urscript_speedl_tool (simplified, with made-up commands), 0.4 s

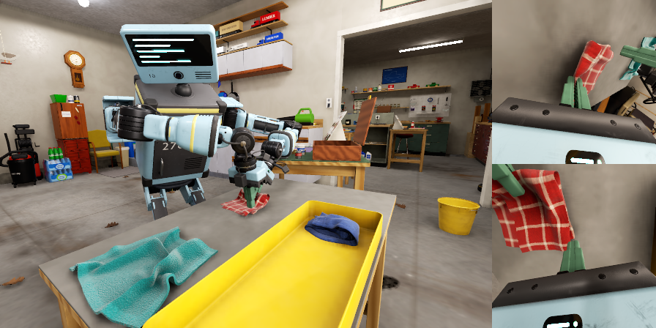R 10 259 714, 11 98 14, 81 0 -59, 0. L 25 277 851, -38 77 -52, -46 -64 -62, 3. Base. Camera 302, 0 18 98, 100 2 0

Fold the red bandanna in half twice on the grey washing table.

right: speedl(in_tool([-0.028, -0.022, -0.043, 0.01, 0.14, -0.01]), a=5)
right: rq_move(255)
left: speedl(in_tool([0.000, -0.015, 0.005, 0.03, 0.00, 0.00]), a=5)
left: rq_move(247)
set_base([0.000, 0.000, 0.000])
